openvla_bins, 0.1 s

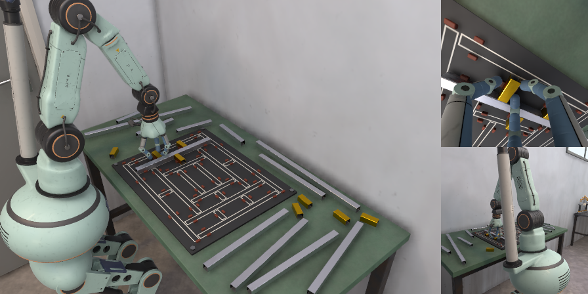R -236 19 1459, 7 81 59, 78 -41 47, 31, tips 0 -33 147, 15 10 147, -16 10 147. Base. Camera 844, -3 -83 -56

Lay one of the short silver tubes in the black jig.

128 128 128 128 128 128 58 128 128 128 128 128 128 128 128 128 128 128 128
